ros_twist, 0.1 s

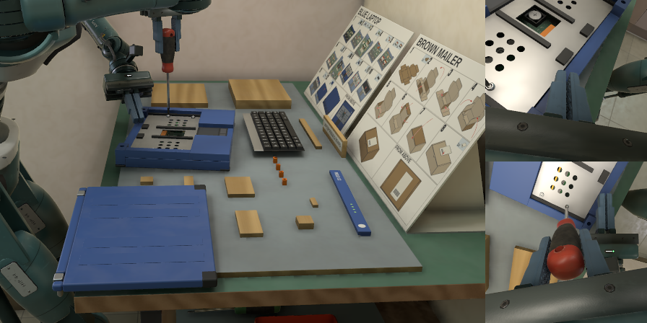R 358 136 205, 1 -1 -100, -92 -38 -1, 33. L 283 107 49, 14 -82 -56, -99 -16 0, 3. Base. Camera 151 -1304 506, 25 90 -37, 97 -25 3

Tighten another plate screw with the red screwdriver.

right_twist: {linear: {x: -0.004, y: -0.011, z: -0.042}, angular: {x: 0.00, y: 0.00, z: 0.00}}
right_gripper: {position: 0.018}
left_twist: {linear: {x: 0.000, y: 0.000, z: 0.000}, angular: {x: 0.00, y: 0.00, z: 0.00}}
left_gripper: {position: 0.007}
cmd_vel: {linear: {x: 0.000, y: 0.000}, angular: {z: 0.00}}
